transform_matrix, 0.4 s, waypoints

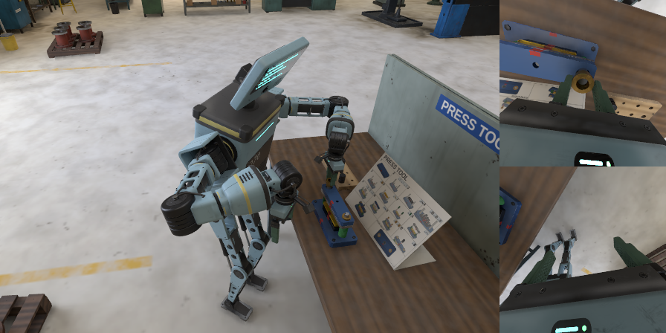R 345 -350 314, 0 1 -100, 0 -100 -1, 110. L 385 127 179, 1 0 -100, -60 80 0, 39. Base. Camera 582 -1029 1087, -37 71 -60, 89 46 0
right matrix: 1.000 0.000 0.003 0.345 0.000 -1.000 0.005 -0.350 0.003 -0.005 -1.000 0.314; gripper: 0.110
left matrix: -0.803 -0.596 0.005 0.385 -0.596 0.803 -0.001 0.127 -0.003 -0.004 -1.000 0.179; gripper: 0.039
base: 0.000 0.000 0.000

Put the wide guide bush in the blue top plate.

left matrix: -0.803 -0.597 0.005 0.385 -0.597 0.803 0.000 0.127 -0.004 -0.003 -1.000 0.169; gripper: 0.029
